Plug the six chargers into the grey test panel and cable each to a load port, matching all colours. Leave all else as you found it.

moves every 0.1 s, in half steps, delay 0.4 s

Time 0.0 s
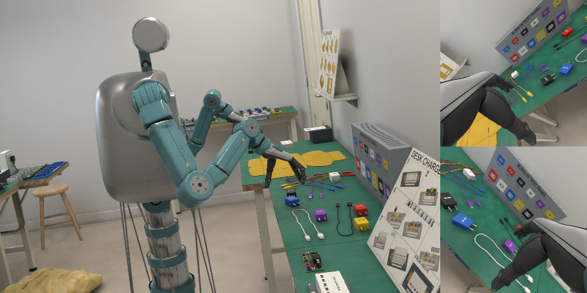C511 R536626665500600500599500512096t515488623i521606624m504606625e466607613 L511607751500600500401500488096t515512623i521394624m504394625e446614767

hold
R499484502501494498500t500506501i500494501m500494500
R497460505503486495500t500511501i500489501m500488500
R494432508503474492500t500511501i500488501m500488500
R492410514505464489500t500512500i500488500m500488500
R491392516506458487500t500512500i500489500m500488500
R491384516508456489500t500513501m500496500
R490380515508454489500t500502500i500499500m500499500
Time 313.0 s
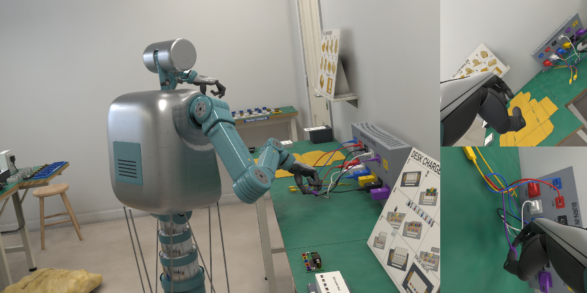C511 R564649691527587458583500556004t517533606i518560608m506545563e508615632 L486567816526597499403526503013t517472607i517433608m506456574e408581841

R538484404500454500500e476398458
R537484413501460498500e486426475
R537484426501464498500e491464489
R536488435501466498500e496500499
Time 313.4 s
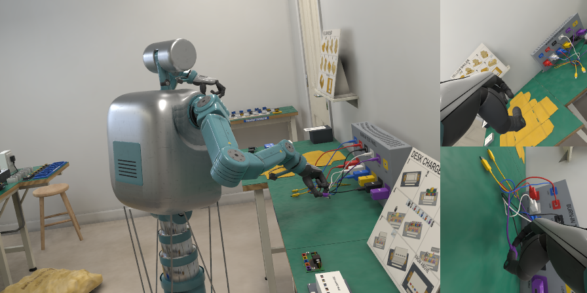C511 R570646671538588470559501581004t517533606i518560608m506545563e494594612 L486567816526597499404526503013t517472607i517433608m506456574e408581841

R541494448500464500500e513530509
R546498462500462500500e529552518
R548500477502464501500e543552523
R545502488500468500500e552540524
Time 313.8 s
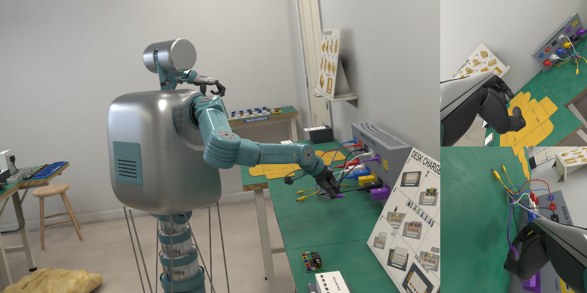C511 R578643654545587483534501594004t517533606i518560608m506545563e491578606 L486568816526597499403526503013t517472607i517433608m506456574e408581841

R539506493500474500500
R534506497500478500500
R520502499
R507500500
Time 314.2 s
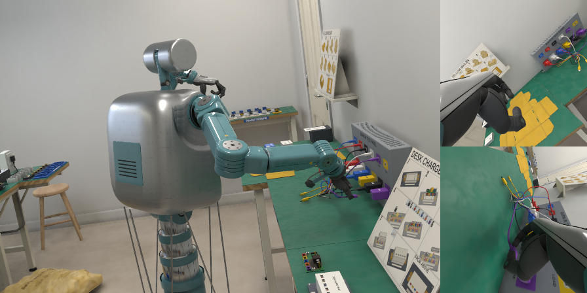C511 R588642647548588496510499600004t517533606i518560608m506545563e496587609 L486567816526597499403526503013t517472607i517433608m506456574e408581841

hold
R500500500
hold
hold
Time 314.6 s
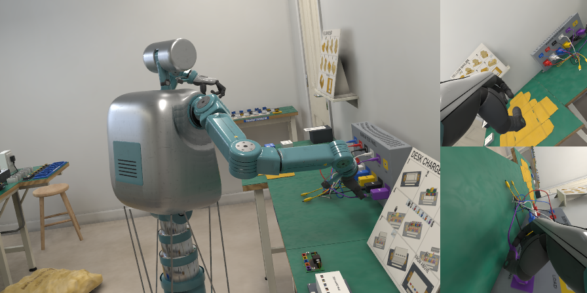C511 R594643647548588502497499600004t517533606i518560608m506545563e505590613 L487568816526597499403526503013t517472607i517433608m506456574e408581841

hold
hold
hold
R501500498
R503502500500500497500
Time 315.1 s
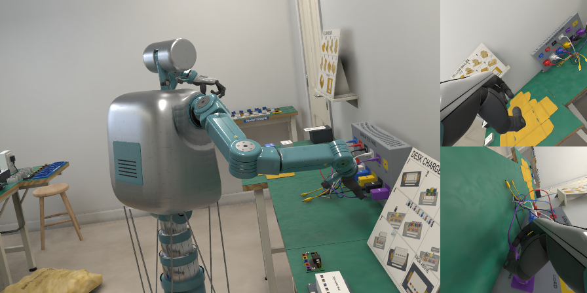C511 R594643647548588502497500600004t517533606i518560608m507545563e505590613 L486567816526597499403526503013t517472607i517433608m506456574e408581841

R504502501
R504500501500500497500
R507500500
R507500500
R506500499
R506500499
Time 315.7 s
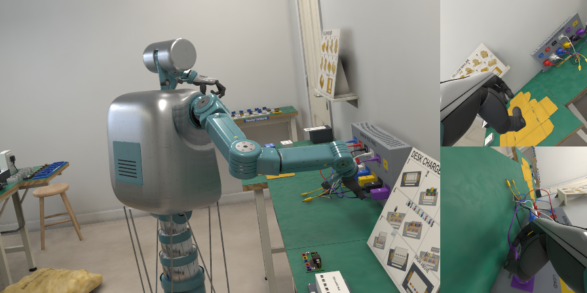C511 R594643647549587501497500600004t517533606i518560608m506545563e505590613 L486567816526597499403526503013t517472607i517433608m506456574e408581841

R506500499t501519489
R506500499
R506500499
R507498500
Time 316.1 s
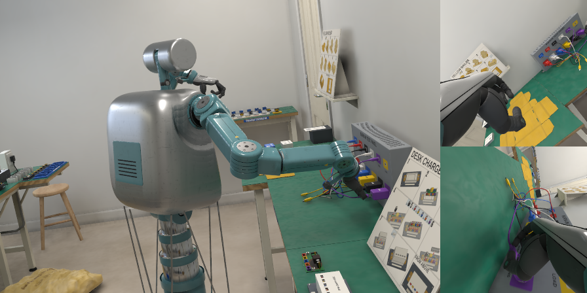C511 R596643647550587501498500600004t517533606i518560608m507545563e506590613 L486568816526597499403526503013t517472607i517433608m506456574e408581841

R507498500
R508500499
R510500500
R510500500
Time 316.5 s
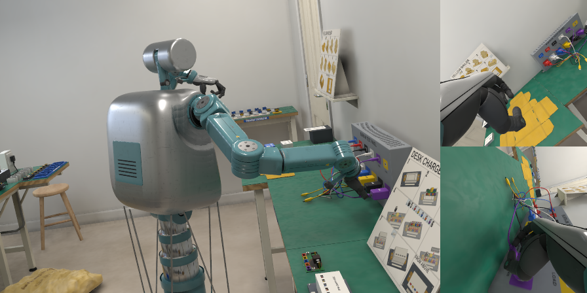C511 R597643647550587501497500600004t517533606i518560608m506545563e507590613 L486567816526597499403526503013t517472607i517433608m506456574e408581841

hold
hold
hold
hold
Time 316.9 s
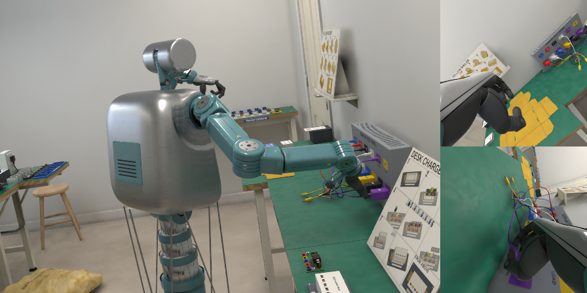C511 R597643647550587501497500600004t517533606i518560608m506545563e508590614 L486567816526597499403526503013t517472607i517433608m506456574e408581841

Rt501514492i503485491
Rt500505498i501495498
Rt500499500i501500500
Rt500498500i500501500
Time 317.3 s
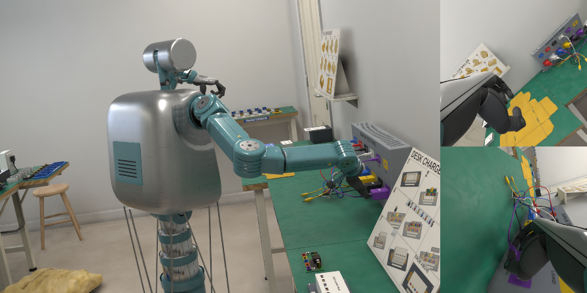C511 R598643647550587501497500600004t517533606i518560608m506545563e509590614 L486567816526597499403526503013t517472607i517433608m506456574e408581841

Rt500497500i500502500
Rt500497501i500503500
Rt500498500i500503500
hold
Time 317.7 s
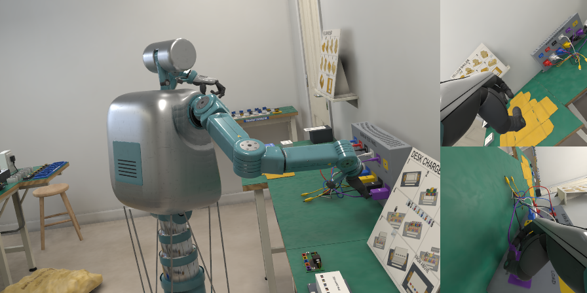C511 R598643647550587501497500600005t517533606i519560608m507545563e509590614 L486567816526597499403526503013t517472607i517433608m506456574e408581841

R497502500i499502500
R487504501500504500500i499500500
R477504501500506500500i500501500m500499502
R481502499500506500500i500500499m500499506
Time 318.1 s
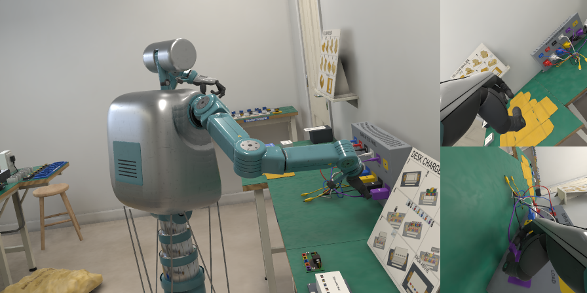C511 R598643647550587501497500600010t517530607i518564608m506545563e509590614 L486567816526597499403526503013t517472607i517433608m506456574e408581841

R493502500m500498507
Rm500499507
Rm500500506
hold
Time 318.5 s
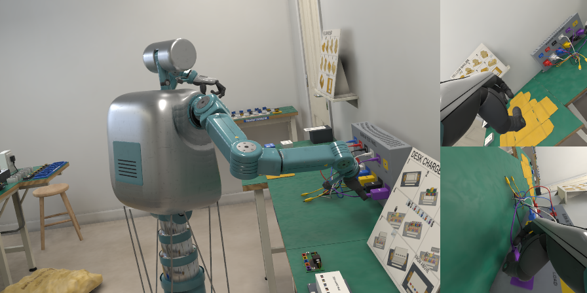C511 R595644647550587500500500600010t517530606i518565608m507544564e506590613 L486567816526597499403526503013t517472607i517433608m506456574e408581841

hold
R499500504t500505500i500496500
R497500508
R497500508t501504500i501495500
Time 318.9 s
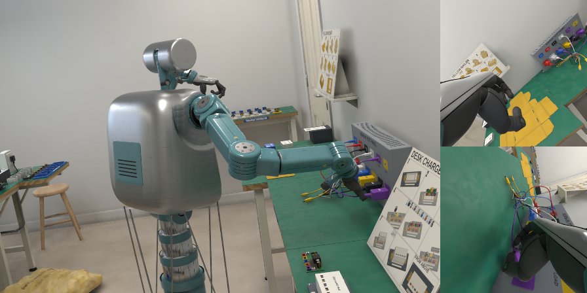C511 R595644647550587499501500600010t517529606i518565607m507543573e505591613 L486567816526597499403526503013t517472607i517433608m506456574e408581841

Ri501495500
Ri500495500
R501500498t500501500i500495500
R502502497t500502500i501495500
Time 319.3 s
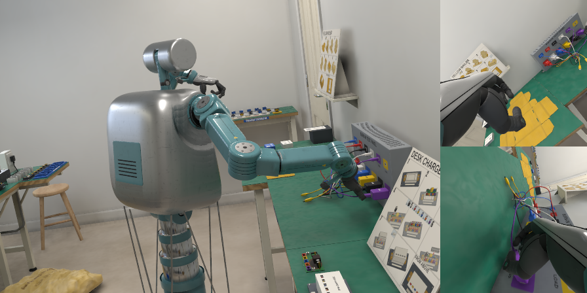C511 R595644648550587499501500600004t517533606i518562607m507543574e505591613 L486568816526597499403526503013t517472607i517433608m506456574e408581841

R505502496t500503500i501495500
R508502496t500503500i500498500
R510500497t500503500i500501500
R513498499t499501499i500497499
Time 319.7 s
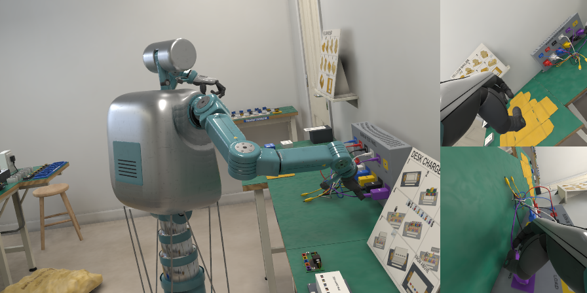C511 R595644648550587499501500600000t518535606i519556608m507543574e505591613 L486567816526597499403526503013t517472607i517433608m506456574e408581841

R516498499t500506496i502491496m500500498
R517498500t500511493i502486492m500500497
R517498500t500513493i502487492m500500497
R520496499m500500497
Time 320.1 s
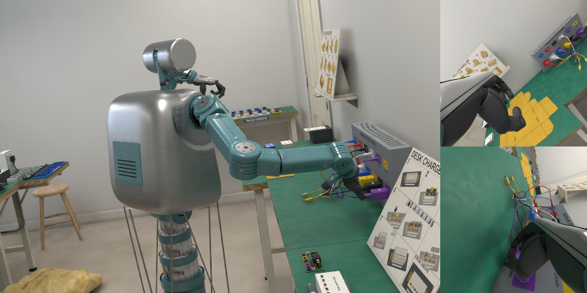C511 R596644647549587500501500600000t519537606i519555608m507543574e506591613 L486567816526597499403526503013t517472607i517433608m506456574e408581841

R523496499m500500497
Rm500500497
Rm500500497
R513496499
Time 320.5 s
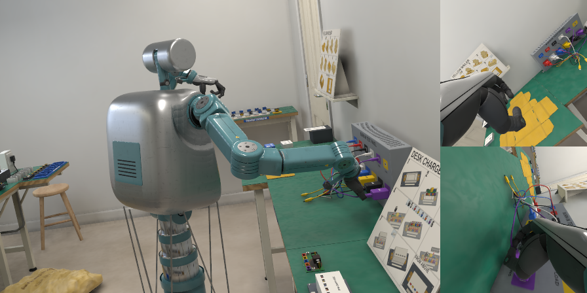C511 R596644647549587500501500600000t520538605i520552607m507543571e507591614 L486567816526597499404526503013t517472607i517433608m506456574e408581841

R504498501m500500497
R503498500
hold
Rm500501498
hold
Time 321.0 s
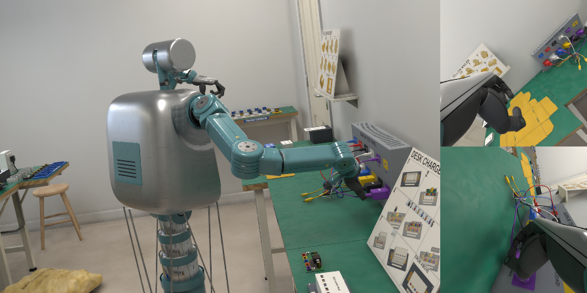C511 R596644647549587499501500600000t520538605i520552606m507543567e507591614 L486567816526597499404526503013t517472607i517433608m506456574e408581841

hold
Rt500506497i501494496m500500502
Rt499495500i499507499m500500506
Rt498488502i498516501m500501508
Rt498486502i498517501m500499508
Rt498488502i497516501
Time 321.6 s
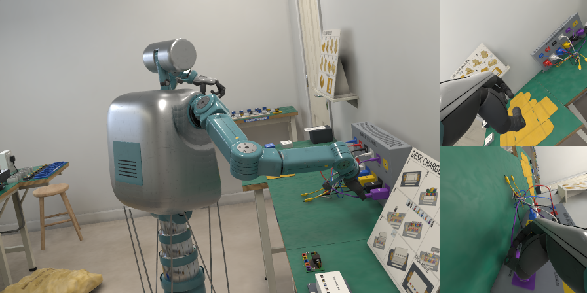C511 R596644647549587499501500600000t519538605i519552607m507544563e506591614 L486567816526597499403526503013t517472607i517433608m506456574e408581841

Rt499495500i499506500m500499503
Ri500501500
R497498500i500498500
R482482502i500498500
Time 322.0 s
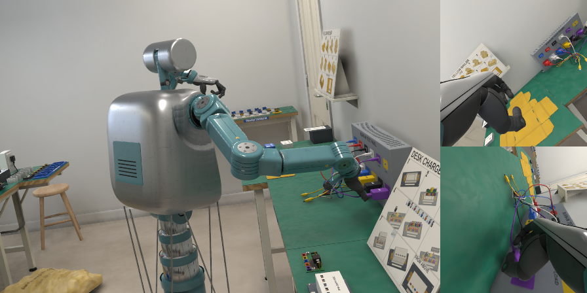C511 R597644647550587499501500600014t517527606i517568608m507544572e507591614 L486567816526597499403526503013t517472607i517433608m506456574e408581841

R465464505
R448446522500500503500e458498487
R442436545504498505500e459512496
R447434568506498509500e477514501
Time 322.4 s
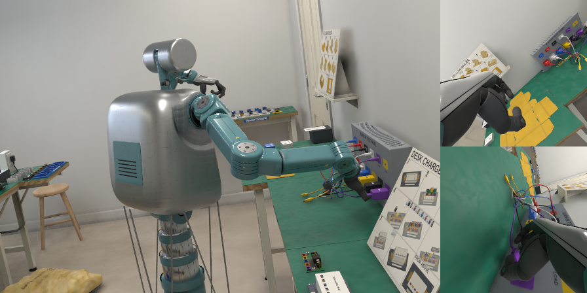C511 R596643647550587499501500600018t517524606i517571608m507543574e507591614 L486568816526597499403526503013t517472607i517433608m506456574e408581841

R456438587506500512500
R458440598507500515500
R457440599507498515500
R456440597508498513500
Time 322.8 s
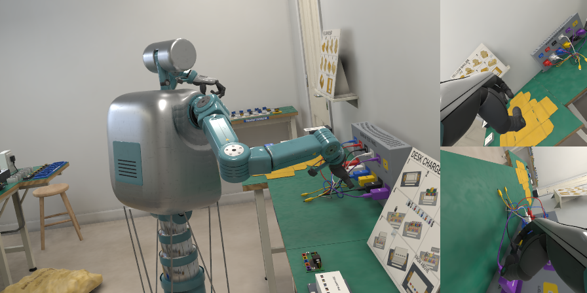C511 R586632654548588501501499600018t517524606i517570608m507543574e498591611 L486567816526597499403526503013t517472607i517433608m506456574e408581841

R458440598508498513500e540478502
R458440598510498514500e551470504
R458440598510498514500
R458442598508500513500
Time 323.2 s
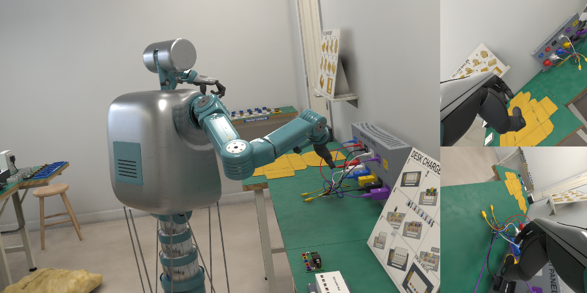C511 R576619674539592505500495600018t517524606i517570608m507543574e501589611 L486568816526597499403526503013t517472607i517433608m506456574e408581841

R458440598508500513500
R456440597507498515500
R456440597507498515500
R458440598508500513500
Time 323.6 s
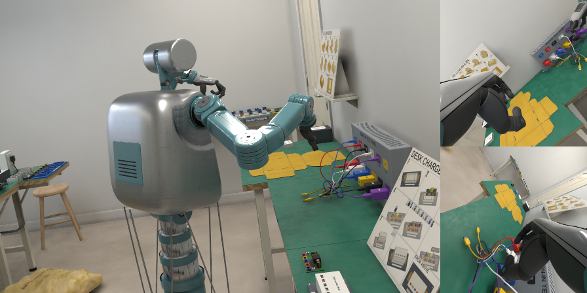C511 R567606695530595510500489599018t517524606i517570608m507543574e511583612 L486568816526597499403526503013t517472607i517433608m506456574e408581841

R458440598510500514500
R458442598510498514500
R458442598508498513500
R458440598508500513500
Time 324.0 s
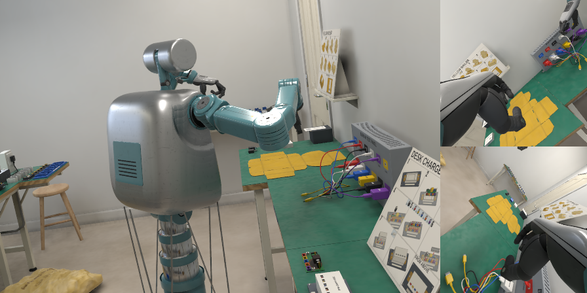C511 R558594716521597515501485599018t517524606i517570608m507543574e528573618 L486567816526597499403526503013t517472607i517433608m506456574e408581841

R458440595508500513500e544422577
R461444590508498513500
R464452582508498510500
R472462564507500507500
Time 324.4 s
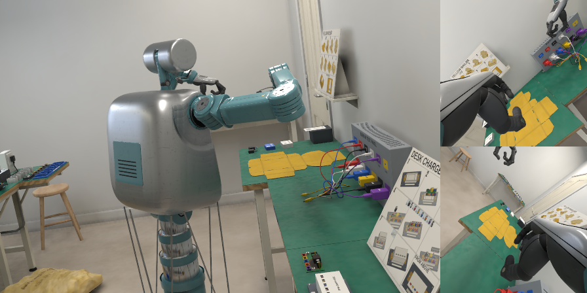C511 R548581737512597520502480598018t517524606i517570608m507543574e542556631 L486568816526597499403526503013t517472607i517433608m506456574e408581841

R479472544505500506500
R489484522
hold
R502500501
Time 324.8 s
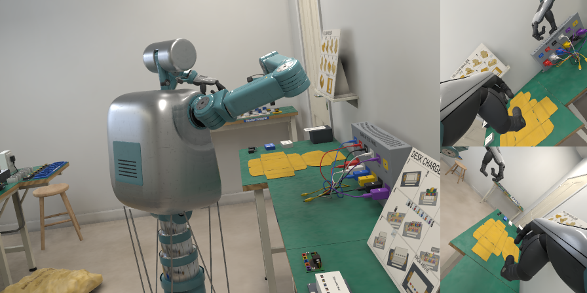C511 R540570755504597524503476597018t517524606i517570608m507543574e550540648 L486568816526597499403526503013t517472607i517433608m506456574e408581841

hold
hold
B500497495
B499492486
B497486476
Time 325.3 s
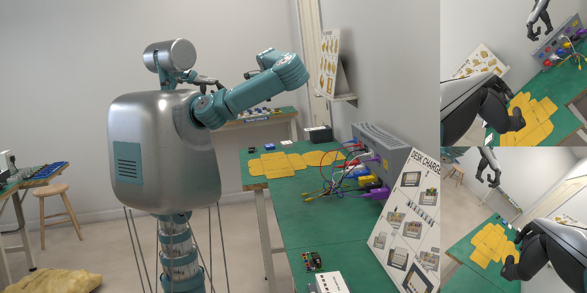C511 R538567760501597526504474597018t517524606i517570608m507543574e551536653 L486567816526597499403526503013t517472607i517433608m506456574e408581841

B496480467
B495475458
B494470449
B493466441
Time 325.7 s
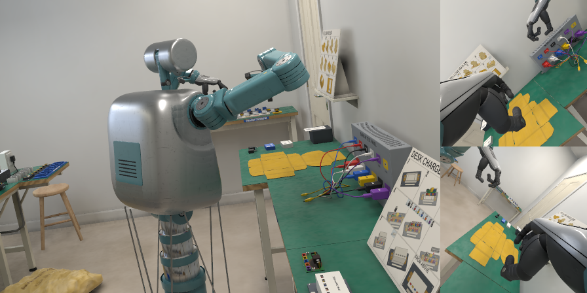C511 R540567755502597526506474596018t517524606i517570608m507543574e551536650 L490568813526597498404526506013t517472607i517433608m506456574e411581840

B493462435
B492459430
B490457426
B489455422
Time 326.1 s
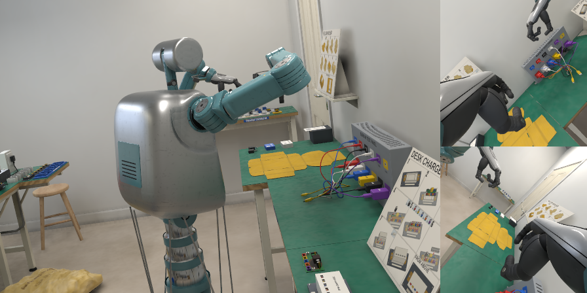C511 R551567730506597525520474595018t517524606i517570608m507543574e547536626 L509568793525597494405526519013t517472607i517433608m506456574e432581833

B490454420
B490453420
B490454420
B490455422
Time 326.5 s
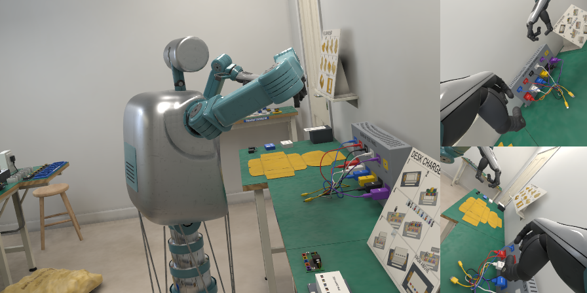C511 R561567687511597524539474588018t517524606i517570608m507543574e535536588 L534568758523597489412526539013t517472607i517433608m506456574e466581814

B490457425
B491459429
B492462434
B493465441
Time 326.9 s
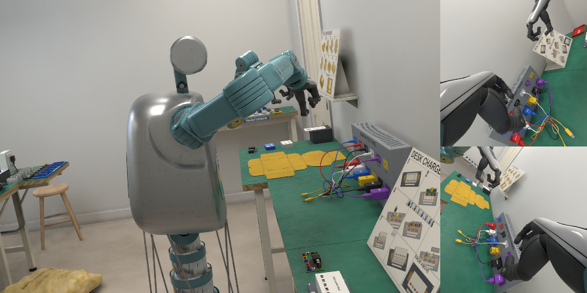C511 R561567637516597520560474576018t517524606i517570608m507543574e512536548 L552568713520597484424526559013t517472607i517433608m506456574e499581784

B494469448
B495474456
B496480465
B497485474
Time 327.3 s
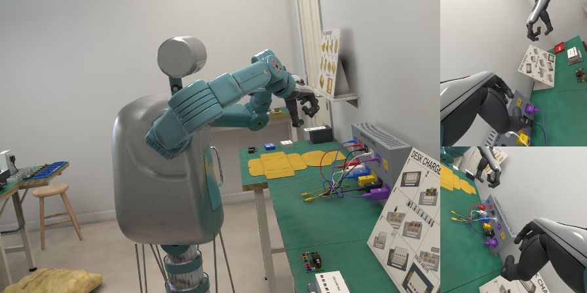C511 R550567596520597517574474562018t517524606i517570608m507543574e483536518 L557568672516597480438526574013t517472607i517433608m506456574e522581751

B498491484
hold
R500500503
hold
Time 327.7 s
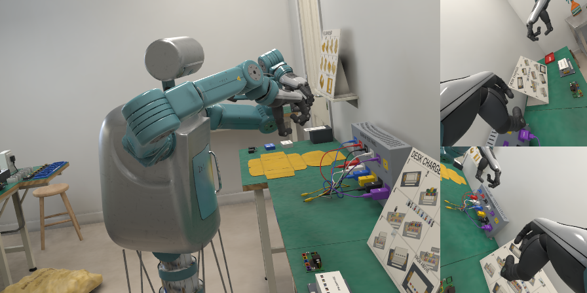C511 R540567573522597514581474552018t517524606i517570608m507543574e461536503 L556567647514597478447526581013t517472607i517433608m506456574e532581728

hold
hold
hold
hold
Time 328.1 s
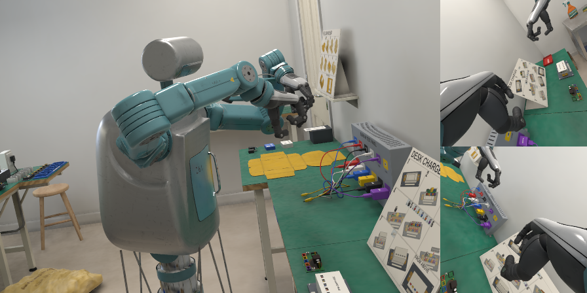C511 R538567570522597513582474551018t517524606i517570608m507543574e457536500 L556568644513597478449526582013t517472607i517433608m506456574e534581723

L501512513502488501500
L503524527502474504500
L503536541505458506500
L506544551506448509500
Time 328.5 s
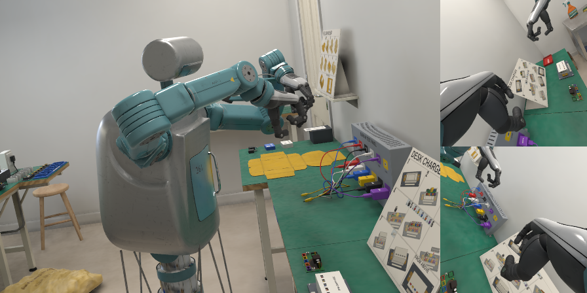C511 R538567570522597513582474551018t517524606i517570608m507543574e457536500 L556567644513597478449526582013t517472607i517433608m506456574e534581723

L507552556508442510500
L507552559508440510500e475492536
L507552559509440509500e475480539
L507552559509440509500e478470538
